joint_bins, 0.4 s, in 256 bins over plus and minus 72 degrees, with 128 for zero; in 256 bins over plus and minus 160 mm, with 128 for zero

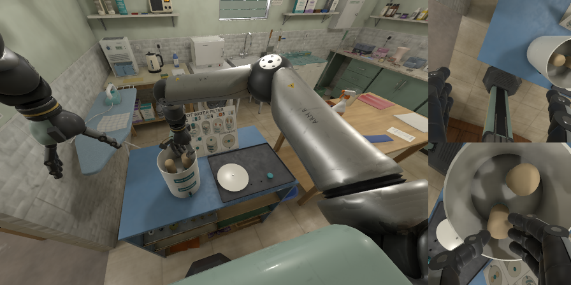R joints 105 4 -112 76 -74 19 121, 577 -4 1110, 0 -1 -100, 76 65 0, 23, tips 0 -22 144, 23 20 147, 0 19 147, -23 20 147. L joints 145 40 -131 111 -76 36 -99, 484 262 1291, 0 1 -100, 35 -94 0, 126, tips 0 76 145, 23 -74 147, 0 -74 147, -23 -74 147. Torso joints 891. Base. Head -16 46. Camera 133 -20 1619, 67 -19 -72, -27 -96 0

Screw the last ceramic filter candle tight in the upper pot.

137 125 114 133 142 137 49 49 128 128 128 128 128 128 128 128 128 128 128 128 128 128 128 128 128 128 128 255 128 128 128 128 128 128 128 128 128 128 128 128 127 128 128 128 128 128
